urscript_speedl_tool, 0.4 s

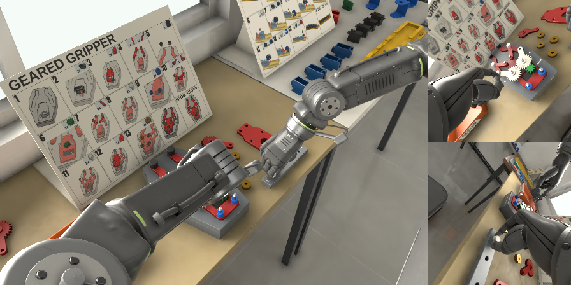R 144 674 552, -12 98 13, -74 0 -68, 5, tips 13 27 105, 13 51 106, 6 38 52, -8 36 47, -18 35 43. L -23 603 400, 11 98 -14, 60 -17 -78, 0, tips 27 -65 79, 24 -92 102, 4 -33 53, -8 -32 49, -19 -32 46. Base. Camera 701, 1 72 69, 100 -1 0

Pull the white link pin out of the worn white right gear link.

speedl(in_tool([0.000, 0.000, 0.000, 0.00, 0.00, 0.00]), a=5) # right
rq_move(220) # right
set_thumb([0.000, -0.012, 0.000]) # right
set_index([0.000, 0.015, 0.001]) # right
set_middle([0.000, 0.000, 0.004]) # right
set_ring([0.000, -0.003, 0.003]) # right
set_little([0.000, 0.000, 0.000]) # right
speedl(in_tool([0.000, 0.000, -0.001, 0.00, 0.00, 0.00]), a=5) # left
rq_move(255) # left
set_thumb([0.000, 0.000, 0.000]) # left
set_index([0.000, 0.000, 0.000]) # left
set_middle([0.000, 0.000, 0.000]) # left
set_ring([0.000, 0.000, 0.000]) # left
set_little([0.000, 0.000, 0.000]) # left
set_base([0.000, 0.000, 0.000])
